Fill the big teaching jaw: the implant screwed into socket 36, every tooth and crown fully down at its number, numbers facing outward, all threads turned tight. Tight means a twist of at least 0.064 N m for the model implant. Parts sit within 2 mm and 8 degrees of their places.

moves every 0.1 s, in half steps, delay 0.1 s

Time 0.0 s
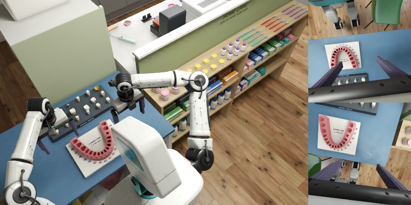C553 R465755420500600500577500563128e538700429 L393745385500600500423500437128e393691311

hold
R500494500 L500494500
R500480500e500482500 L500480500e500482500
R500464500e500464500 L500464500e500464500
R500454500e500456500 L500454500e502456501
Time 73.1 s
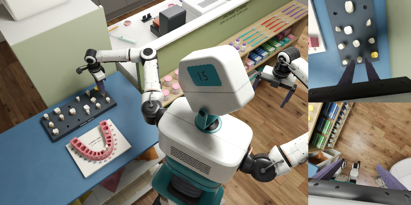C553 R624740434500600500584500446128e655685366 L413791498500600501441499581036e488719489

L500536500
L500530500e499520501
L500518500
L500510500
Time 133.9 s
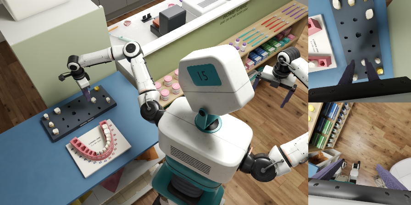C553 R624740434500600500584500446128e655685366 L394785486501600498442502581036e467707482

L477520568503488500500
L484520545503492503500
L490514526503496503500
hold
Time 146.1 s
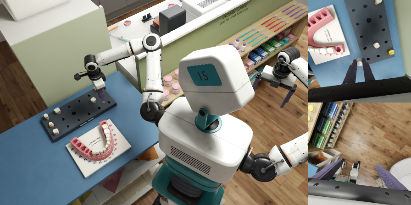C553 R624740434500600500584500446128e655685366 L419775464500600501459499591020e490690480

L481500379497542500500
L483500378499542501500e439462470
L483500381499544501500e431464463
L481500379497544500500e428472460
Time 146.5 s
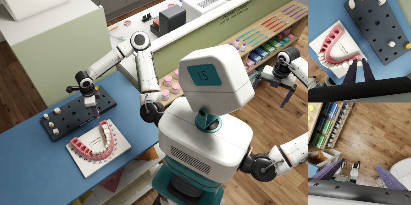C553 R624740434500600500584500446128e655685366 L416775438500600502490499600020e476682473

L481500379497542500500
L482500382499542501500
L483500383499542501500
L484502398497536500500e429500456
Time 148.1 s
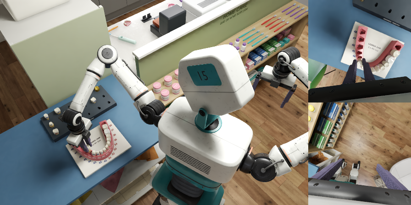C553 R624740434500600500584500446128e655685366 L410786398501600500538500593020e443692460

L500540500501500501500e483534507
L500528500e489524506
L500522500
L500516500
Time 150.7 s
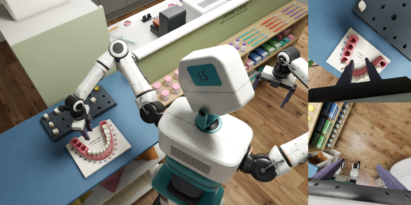C553 R624740434500600500584500446128e655685366 L407784421500600499505501600041e458691471

L485500626503446500500
L485500626503446500500
L486500627503446500500
L485500626501446501500
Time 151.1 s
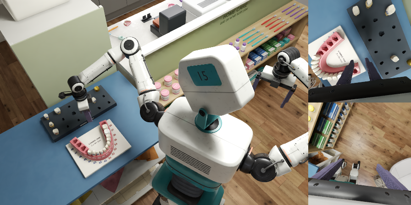C553 R624740434500600500584500446128e655685366 L404784452500600500461500592041e471696480

L486500624501446501500
L487506617503448500500
L488514601503456500500
L490520574501466501500
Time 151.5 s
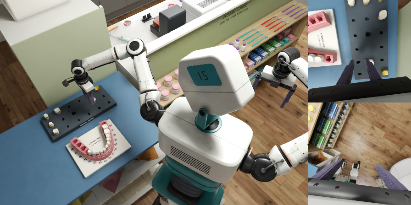C553 R624740434500600500584500446128e655685366 L401785478500600499429501571041e474703483

L493518547501478501500
L496512526503488500500
L496506510
hold
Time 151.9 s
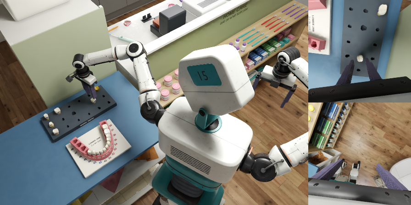C553 R624740434500600500584500446128e655685366 L400789488500600500420500560041e473706484

hold
hold
L500514500500498500500
L500530500499496501500
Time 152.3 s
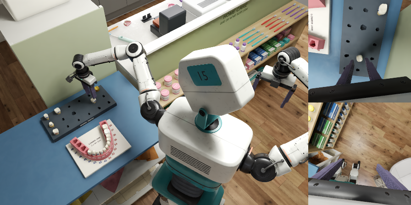C553 R624740434500600500584500446128e655685366 L400789488500600500420500560041e473705484

L500542500
L501546499
L501538499
L500526500
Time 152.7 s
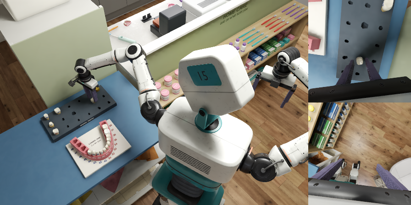C553 R624740434500600500584500446128e655685366 L400798488500600500419500558041e472709484

L500514500
L500508500501500501460
L500504500501500501460
L501502501500500500460
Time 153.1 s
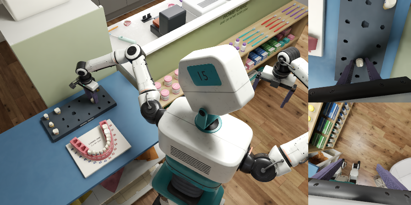C553 R624740434500600500584500446128e655685366 L400801487499600500419499558033e472710485

L501500501500500500466
hold
L500500500
L500498500
L500488500
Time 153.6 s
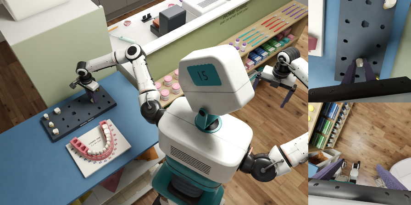C553 R624740434500600500584500446128e655685366 L400801488499600500419499558026e472710485

L500474500
L500450500
L500430497
L498420493499504499500
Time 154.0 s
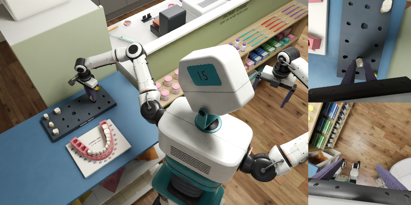C553 R624740434500600500584500446128e655685366 L400791487499600500419499558026e474706484

L498422485499510499500
L494440468501522499500
L490460448501534499500
L486480426500548500500
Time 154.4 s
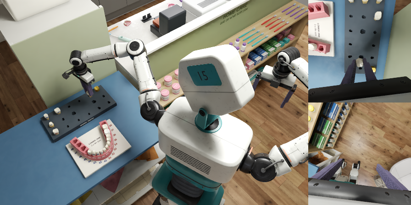C553 R624740434500600500584500446128e655685366 L399778482500600501427499568026e474701482

L483494410499560501500
L481500401497566500500
L481500401499568499500
L481500398500568500500
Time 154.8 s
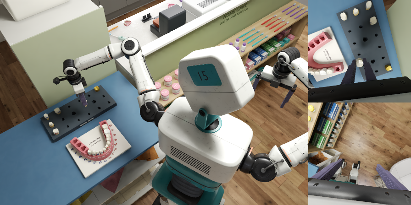C553 R624740434500600500584500446128e655685366 L395776460500600501469499595026e466694477

L481502398499570501500
L481504398499570501500
L481506398497568500500
L480516399499568501500
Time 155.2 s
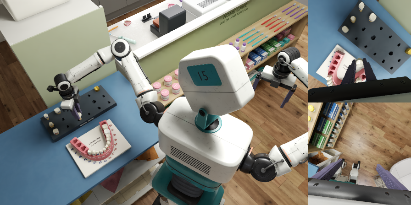C553 R624740434500600500584500446128e655685366 L390777438500600501521499598026e455690469

L481524403500566500500
L485530417499558501500
L487532433499546501500
L493524454497532500500
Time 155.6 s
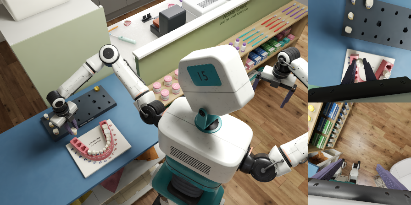C553 R624740434500600500584500446128e655685366 L387783421500600501557499582026e446691463

L495514472497520500500e481518494
L498506487
L500502497500502500500
hold
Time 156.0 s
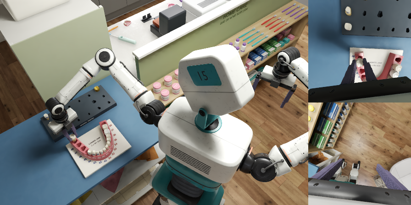C553 R624740434500600500584500446128e655685366 L387785416500600500567500575026e442694461

hold
L499504501
L497510503501502501500
L497518503
L500522500
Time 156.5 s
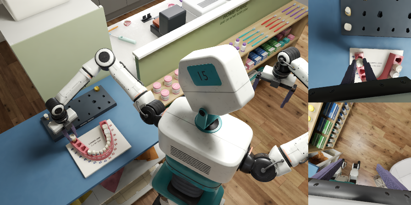C553 R624740434500600500584500446128e655685366 L386787416500600501567499574026e441695460

L500524500
L500526500
L500524500
L500518500e498514506
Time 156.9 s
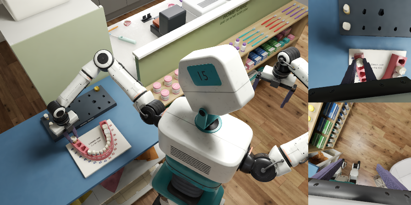C553 R624740434500600500584500446128e655685366 L386792416500600501567499574026e440696460

L500512500e499520510
L500510500e499514507
Le499508504
hold
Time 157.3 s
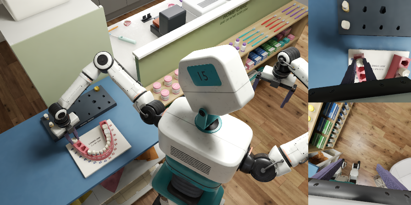C553 R624740434500600500584500446128e655685366 L386795416500600501567500574026e439699461

hold
L500502500500500500510
hold
hold
hold
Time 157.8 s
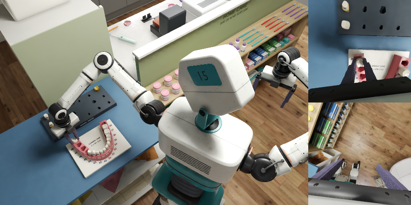C553 R624740434500600500584500446128e655685366 L386795416500600501567500574026e439700461

hold
hold
L500498500
L500486500
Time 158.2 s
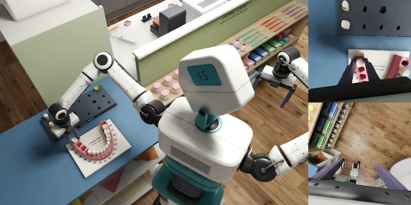C553 R624740434500600500584500446128e655685366 L386795416500600501567500574036e439700461

L500470500
L500448500
L499436501500498500506
L499450504500490500500
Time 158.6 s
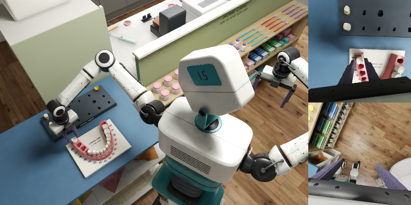C553 R624740434500600500584500446128e655685366 L386785416500600501567500574036e442697462

L501472508500482500500
L501490517499466499500
L500498524499450499500
L499500531500438500500
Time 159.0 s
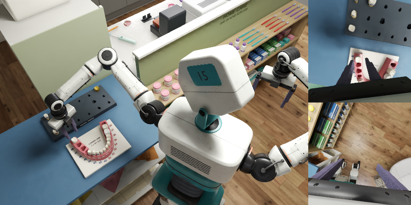C553 R624740434500600500584500446128e655685366 L386781419500600500551500586042e443696464

L499500537501430501500
L501500538500426500500
L499500537500426500500
L501500533500434500500
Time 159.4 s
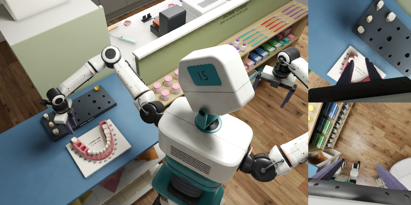C553 R624740434500600500584500446128e655685366 L386781427499600499494501600042e448698468

L500500527503446500500
L500500518503462500500
L499500510500478500500
L500500506500490500500
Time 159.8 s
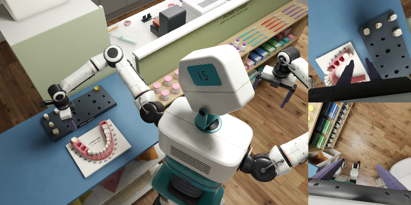C553 R624740434500600500584500446128e655685366 L386781431500600500465500594042e449698470

hold
hold
hold
B497500496
B488500485
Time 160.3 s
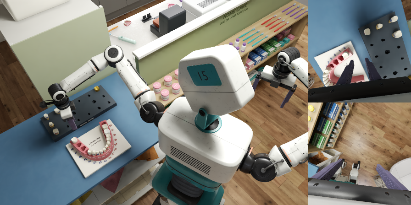C553 R624740434500600500584500446128e655685366 L386781432500600500463500593042e449698470

B475501468
R500498494 L498500499 B463502453
B455502442
L500500500 B449503435
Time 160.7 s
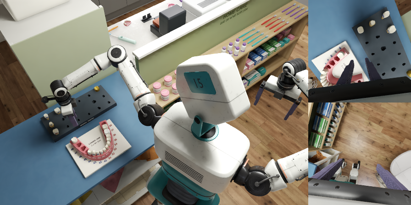C553 R623740409500600500576500435128e645685338 L387781440500600500476500597042e455698469

R499500497 B447503432
B449503434
B455503441
B463502452
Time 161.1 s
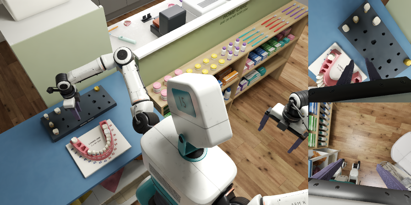C553 R616740373500600500562500421128e623685300 L390781450500600500495500600042e463698465

R502500505 B474501466
R502500505 L499500502 B487500483
R502502505 L498500499 B498500501
B502500520
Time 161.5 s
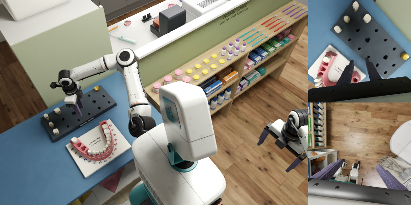C553 R612740363500600501557500418128e614685289 L391781453500600500502500600042e464699464

B501500537
R497498501 B500500551
R496498500 L497502497 B499500560
B499500563
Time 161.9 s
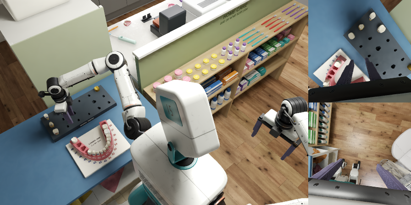C553 R607740379500600500568500427128e620685306 L376781435500600500487500599042e446699457

B499500560
B500500551
B500500537
B500500519
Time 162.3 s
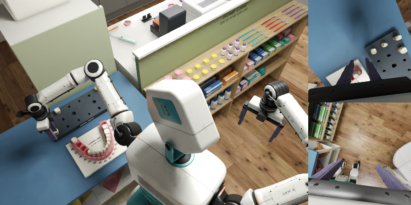C553 R599740394500600500579500438128e624685324 L362782414500600501472499596042e428699446

L502498501
R502500497 L502498501
hold
R500500500
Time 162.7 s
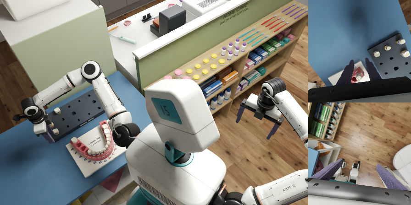C553 R599740395500600500579500439128e624685325 L362781413500600500471499596042e428698445

hold
hold
hold
L497500510500498500500
L492500524500494500500
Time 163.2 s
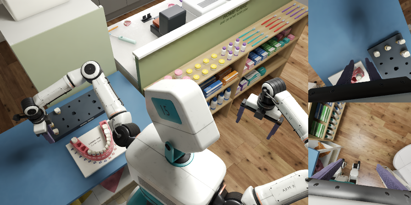C553 R599740395500600500579500439128e624685325 L362781413500600500471500596042e428699446

L487504545500486500500
L482510561500482500500
L479522572500480500500
L480532570500480500500
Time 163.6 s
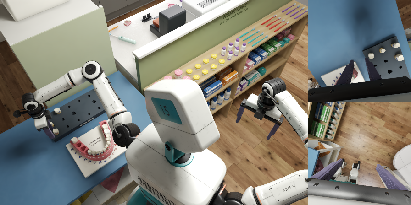C553 R599740395500600500579500439128e624685325 L358783424500600500461500592042e428701447

L485530551500486500500
L491522533500492500500
L496510515502496501500
L499504504502498501500
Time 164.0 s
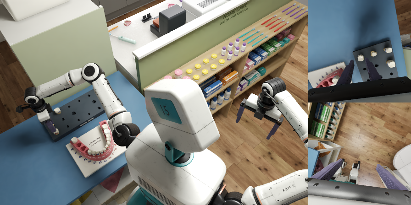C553 R599740395500600500579500439128e624685325 L356789434500600499452501588042e427703447

L500500500
hold
L498502499
L498514499500502500500
L498530499500504500500
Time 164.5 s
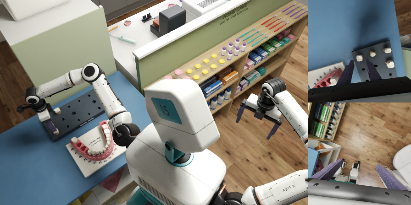C553 R599740395500600500579500439128e624685325 L355789434500600500452500588042e427704447

L498542499500504500500
L498544499
L500536500
L502524501
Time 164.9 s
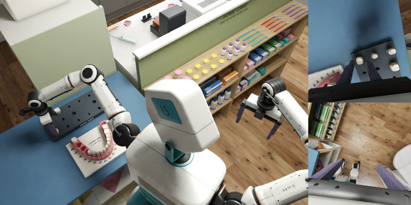C553 R599740395500600500579500439128e624685325 L355798434500600500454500589042e425706447

L500514500
L500510500500500500460
L500504500500500500460
L500500500500500500460
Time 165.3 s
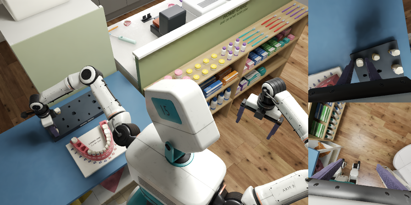C553 R599740395500600500579500439128e624685325 L355801434500600500454500589042e424707447

hold
L500500500500500500472
hold
L500498500
L500486500
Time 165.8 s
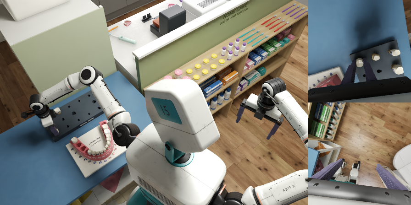C553 R599740395500600500579500439128e624685325 L355801434500600500454500589026e424707447

L500470500
L500446500
L502426501
L509418502501494498500
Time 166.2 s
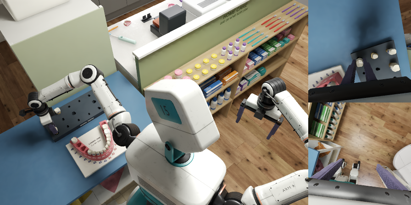C553 R599740395500600500579500439128e624685325 L355794434500600500454500589026e426705447

L520422503501486498500
L542442504500472500500
L562464507498460499500
L584484511498446499500
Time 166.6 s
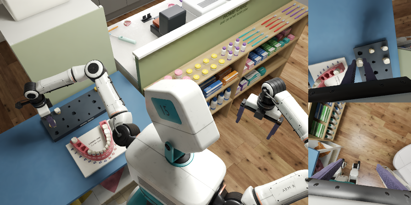C553 R599740395500600500579500439128e624685325 L360778434499600501444499583026e433699449

L598496513498434499500
L605502513500430497500
L606502514500428497500
L608500513500428497500
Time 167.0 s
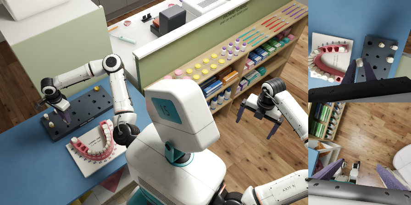C553 R599740395500600500579500439128e624685325 L383776437499600500410499543026e458698456

L608500513500428497500
L606502514500428497500
L605504513500430497500
L592510511500438497500
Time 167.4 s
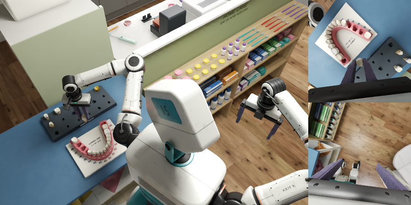C553 R599740395500600500579500439128e624685325 L403776440499600500400499497026e477702456

L573516509500450500500
L551518508501466498500
L532514504500480497500
L514508501500490497500
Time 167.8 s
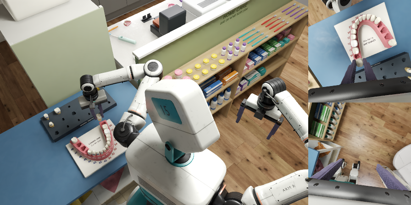C553 R599740395500600500579500439128e624685325 L419779442499600500408499460026e494708453

hold
hold
hold
L499508502
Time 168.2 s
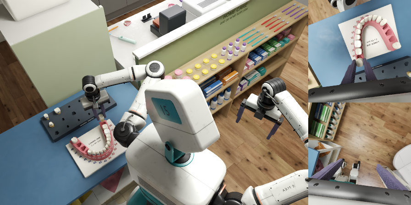C553 R599740395500600500579500439128e624685325 L421780442500600500410500456026e495709453

L498516503499498502500
L499524502
L500528500502500501500
L500536500
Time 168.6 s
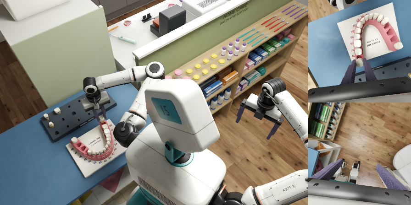C553 R599740395500600500579500439128e624685325 L421785442500600500410500455026e496711453

L500540500
L500534500
L500526500
L500518500
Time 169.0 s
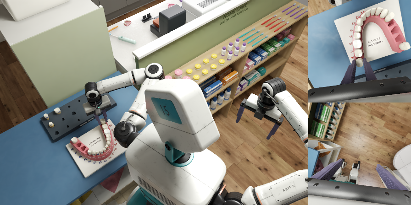C553 R599740395500600500579500439128e624685325 L421792442500600500410500455026e495714454

L500512500
L499508502
L499508502
hold
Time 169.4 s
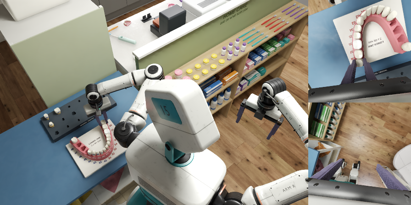C553 R599740395500600500579500439128e624685325 L421795442500600500410500455026e495715455

hold
L500500500500500500500
hold
hold
hold
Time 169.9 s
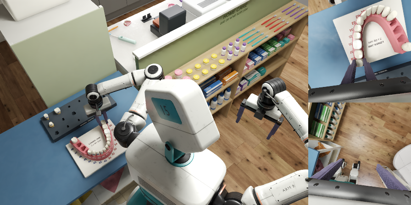C553 R599740395500600500579500439128e624685325 L421795442500600500410500455026e495715455

L500500500500500500510
hold
hold
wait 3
L499496502
